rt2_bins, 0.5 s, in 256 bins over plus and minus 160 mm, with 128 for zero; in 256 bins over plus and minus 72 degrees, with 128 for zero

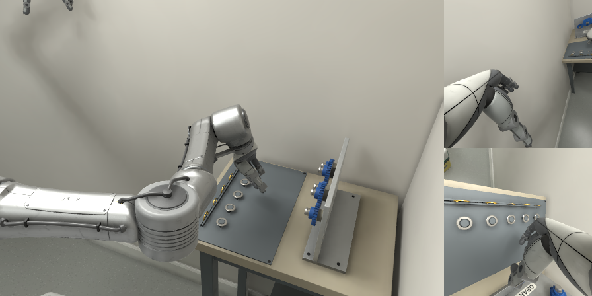R 744 -255 77, 27 -59 -76, 31 80 -52, 30, tips 14 18 122, 17 81 123, 6 47 81, -11 44 71. L 396 405 450, 0 0 -100, -100 0 0, 104, tips 9 10 133, 25 -112 135, 6 -113 135, -11 -113 131. Base. Camera 280 -862 758, 40 71 -58, 87 -49 0

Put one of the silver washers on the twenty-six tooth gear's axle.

0 56 130 101 175 146 114 199 128 130 128 128 126 128 128 128 126 128 128 128 128 127 128 128 128 128 0 128 128 128 128 128 128 128 128 128 128 128 128 128 128 128
